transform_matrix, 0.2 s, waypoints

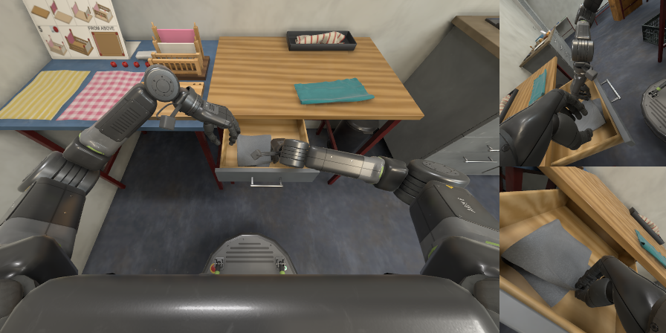R 475 -100 716, 0 0 -100, 100 6 0, 0, tips 14 37 125, 21 51 126, 4 51 126, -13 47 122, -27 49 109. L 446 80 868, -4 -5 -100, -7 100 -5, 26, tips 15 -26 124, 21 -67 125, 4 -67 125, -12 -68 121, -28 -70 109. Base. Head 0 54. Camera 119 0 1290, 49 0 -87, 0 -100 0
right matrix: -0.057 0.998 0.001 0.475 0.998 0.057 -0.002 -0.100 -0.002 0.000 -1.000 0.716; gripper: 0.000; thumb: 0.014 0.037 0.125; index: 0.021 0.051 0.126; middle: 0.004 0.051 0.126; ring: -0.013 0.047 0.122; little: -0.027 0.049 0.109
left matrix: -0.996 -0.074 -0.045 0.446 -0.071 0.996 -0.053 0.080 0.048 -0.050 -0.998 0.868; gripper: 0.026; thumb: 0.015 -0.026 0.124; index: 0.021 -0.067 0.125; middle: 0.004 -0.067 0.125; ring: -0.012 -0.068 0.121; little: -0.028 -0.070 0.109
base: 0.000 0.000 0.000
head: 0.000 0.949

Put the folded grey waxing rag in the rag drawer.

right matrix: -0.057 0.998 -0.022 0.474 0.998 0.057 -0.003 -0.100 -0.001 -0.022 -1.000 0.719; thumb: 0.016 0.056 0.119; index: 0.020 0.042 0.122; middle: 0.004 0.045 0.123
left matrix: -0.996 -0.074 -0.044 0.446 -0.071 0.996 -0.053 0.080 0.048 -0.050 -0.998 0.868; gripper: 0.027; index: 0.021 -0.068 0.125; middle: 0.004 -0.068 0.125
